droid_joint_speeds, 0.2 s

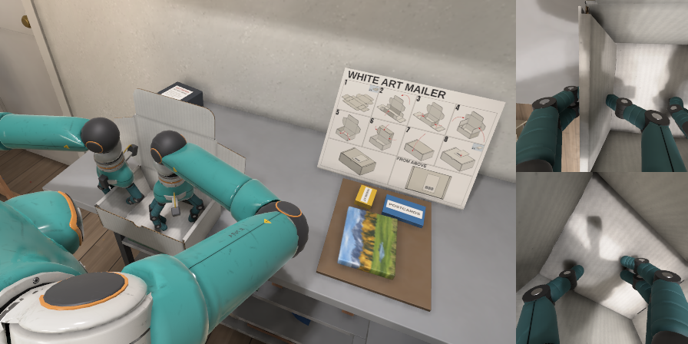R joints 67 31 -65 95 -114 88 125, 426 -34 820, 3 5 -100, -62 79 2, 52, tips 0 -35 145, 12 34 147, -12 34 147. L joints 61 39 -61 108 -125 98 -18, 420 112 837, 16 10 -98, -3 -99 -10, 17, tips 0 13 140, 12 -21 145, -12 -21 145. Torso joints 486. Base. Camera -47 -401 1503, 71 24 -67, 37 -93 5

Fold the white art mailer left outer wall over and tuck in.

[0.00, 0.01, 0.00, -0.01, 0.00, -0.01, -0.01, 0.61, 0.000, 0.000, 0.000, 0.000, 0.000, 0.000, 0.000, 0.000, 0.000, 0.04, -0.15, -0.05, -0.12, -0.04, 0.00, 0.04, 0.98, 0.000, 0.000, 0.000, 0.000, 0.000, 0.000, 0.000, 0.000, 0.000, 0.000, 0.000, 0.000, 0.00]
